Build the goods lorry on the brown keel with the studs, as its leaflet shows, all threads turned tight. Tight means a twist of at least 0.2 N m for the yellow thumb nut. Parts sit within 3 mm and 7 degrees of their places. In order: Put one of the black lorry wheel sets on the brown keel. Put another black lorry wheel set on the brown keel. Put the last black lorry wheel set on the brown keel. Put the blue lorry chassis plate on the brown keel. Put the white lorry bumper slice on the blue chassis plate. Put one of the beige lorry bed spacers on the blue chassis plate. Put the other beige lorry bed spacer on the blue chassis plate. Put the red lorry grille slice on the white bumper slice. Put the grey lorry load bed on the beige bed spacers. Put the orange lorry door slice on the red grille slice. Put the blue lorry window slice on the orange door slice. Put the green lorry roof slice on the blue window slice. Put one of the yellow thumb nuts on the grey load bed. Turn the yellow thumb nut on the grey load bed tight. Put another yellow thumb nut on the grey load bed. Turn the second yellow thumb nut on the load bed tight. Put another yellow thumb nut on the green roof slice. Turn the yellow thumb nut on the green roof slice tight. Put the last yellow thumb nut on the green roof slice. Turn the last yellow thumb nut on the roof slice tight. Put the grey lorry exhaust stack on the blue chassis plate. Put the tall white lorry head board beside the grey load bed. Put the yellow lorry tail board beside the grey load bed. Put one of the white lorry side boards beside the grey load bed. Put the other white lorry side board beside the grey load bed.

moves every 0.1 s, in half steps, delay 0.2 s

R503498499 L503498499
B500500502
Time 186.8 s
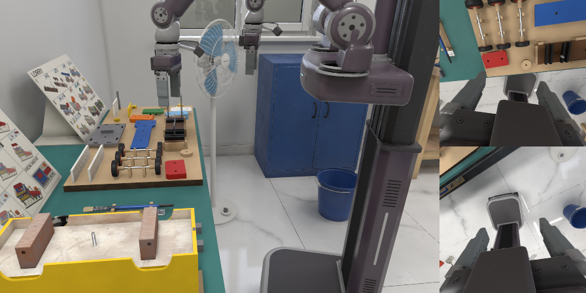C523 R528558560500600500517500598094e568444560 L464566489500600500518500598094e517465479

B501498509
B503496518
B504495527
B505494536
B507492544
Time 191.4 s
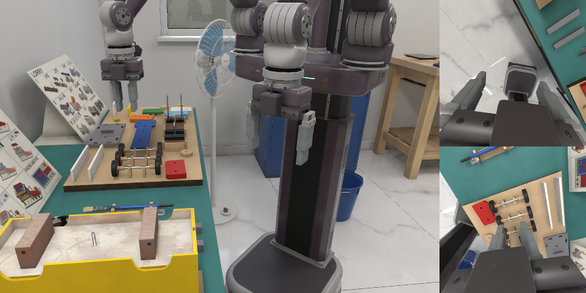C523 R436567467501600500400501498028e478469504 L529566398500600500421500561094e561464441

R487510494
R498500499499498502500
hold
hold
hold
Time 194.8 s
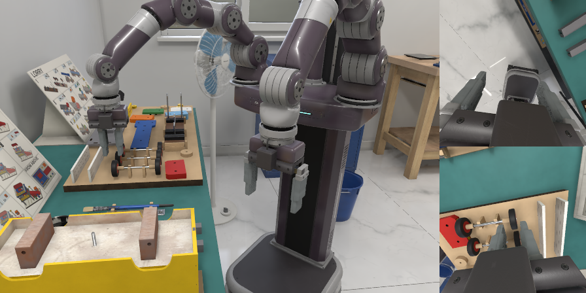C523 R427598463500600500401500487028e472504501 L528592398500600500421500561094e561490441

R499530502499500502500
R501520503
R504508502
R502502501
hold
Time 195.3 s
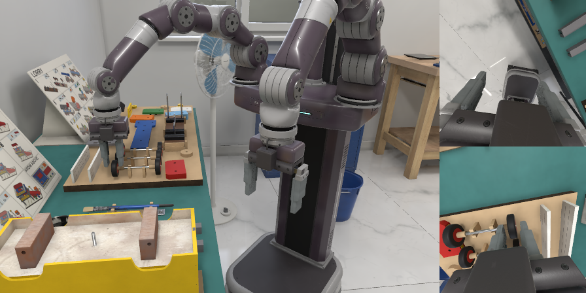C523 R426606464500600500401500487028e471509500 L528592398500600500421500561094e561490441

hold
R504498502500500500479
hold
R502498501
hold
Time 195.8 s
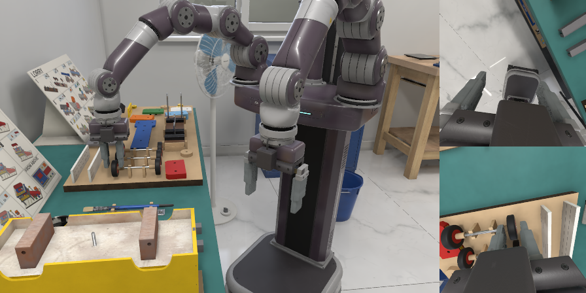C523 R426606464500600500401500487016e471509500 L528592398500600500421500561094e561490441

hold
hold
R502482501
R503466504
R506444511
R510430525
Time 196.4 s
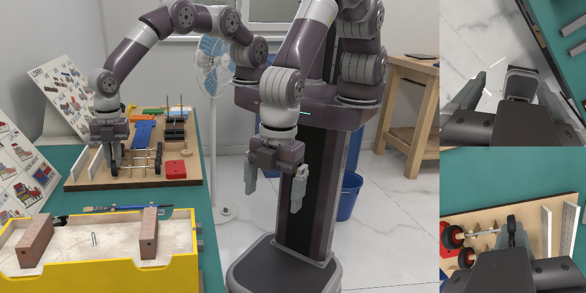C523 R426605464500600500401500487013e471508500 L528592398500600500421500561094e561490441

R519442553
R527466579
R532488592
R534502598 L502498501
R536510598
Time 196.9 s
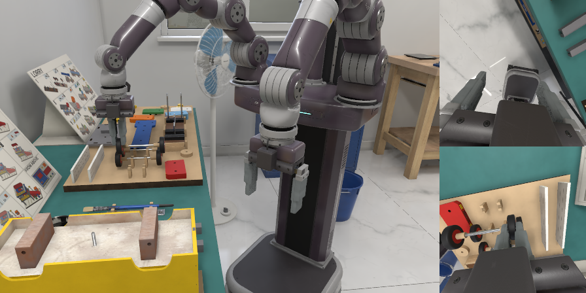C523 R430592474499600499401499487013e475494508 L529592398500600500421500561094e561490441

R536512598
R535512600
R535512600
R533514595
R530518587
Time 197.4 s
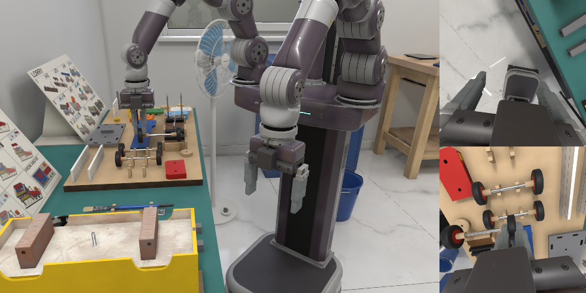C523 R439594500500600499401499487013e480484522 L529592398500600500421500561094e561490440

R521520563
R514518537
R508512517
hold
hold
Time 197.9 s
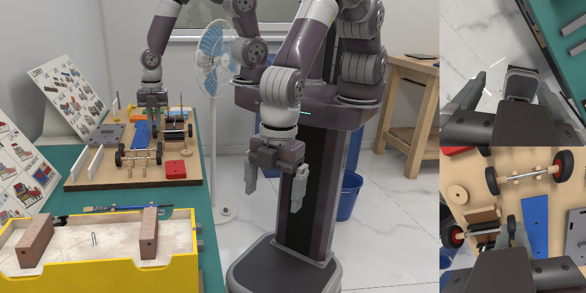C523 R446599518500600500401500487013e480483531 L529592398500600500421500561094e561490440

hold
hold
R504506502
R506514501
R506516501
R504516502
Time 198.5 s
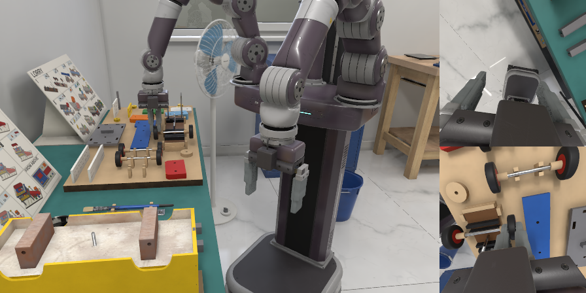C523 R446601519500600500401500487013e480483531 L529592398500600500421500561094e561490440

R502516501
R502514501
hold
R502500501
hold
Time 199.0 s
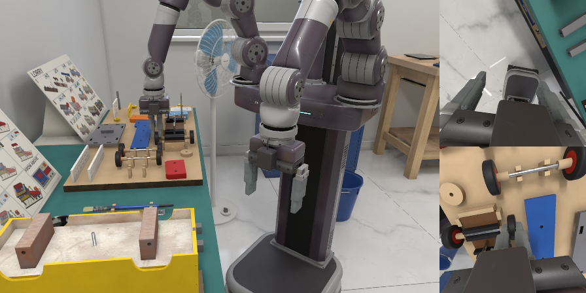C523 R447606519500600500401500487013e477486530 L528592398500600500421500561094e561490440

hold
R502500501500500500513
hold
hold
hold
hold
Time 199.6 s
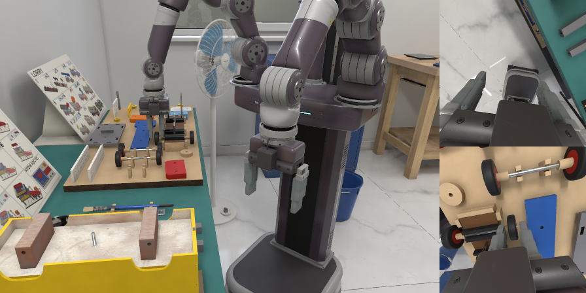C523 R447606519500600500401500487026e477487529 L528592398500600500421500561094e561490440

hold
R502484501
R501468498
R496448489
R490438475500500500503
R476450451
R466472431
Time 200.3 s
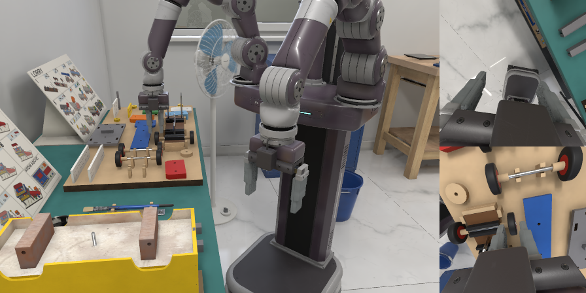C523 R446600518500600500401500487026e480483530 L528592398500600500421500561094e561490440

R458492419
R456504415
R456510415
R458512416
R460516420
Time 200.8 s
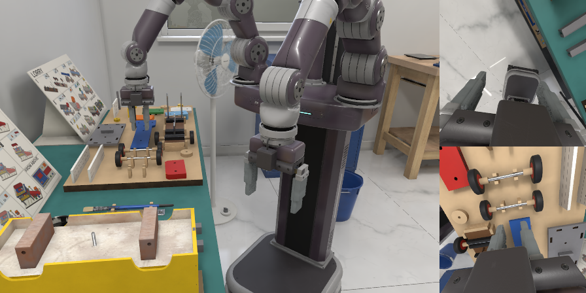C523 R436593500500600501401501487029e478485522 L528592398500600500421500561094e561490440

R463520428
R474520448
R485518471
R494510489
R501502498
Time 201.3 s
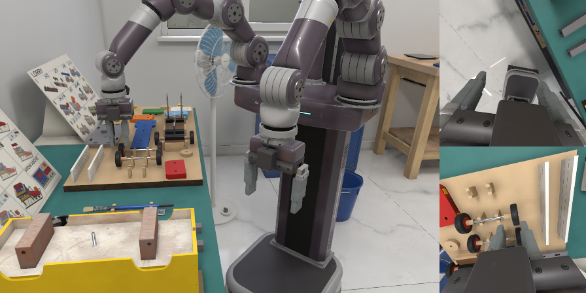C523 R426598481501600501401501487029e471497510 L528592398500600500421500561094e561490441

hold
hold
hold
R502512501
R502526501
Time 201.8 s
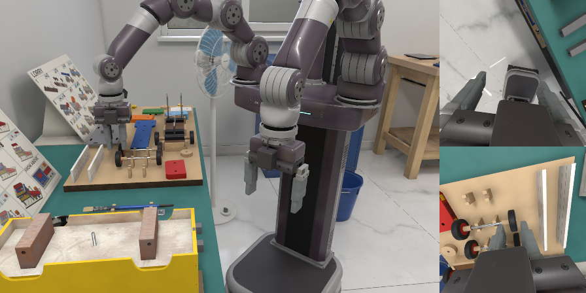C523 R425600479500600500401500487029e470499509 L529592398500600500421500561094e561490441

R502528501
R502522501
R502512501
hold
hold
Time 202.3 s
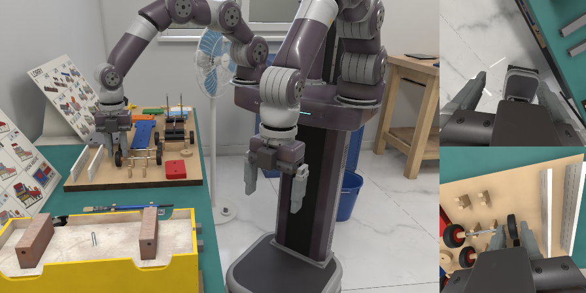C523 R425606479500600500401500487029e469503508 L528592398500600500421500561094e561490441

R502498501499500502479
hold
hold
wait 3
R502484501
R503466504
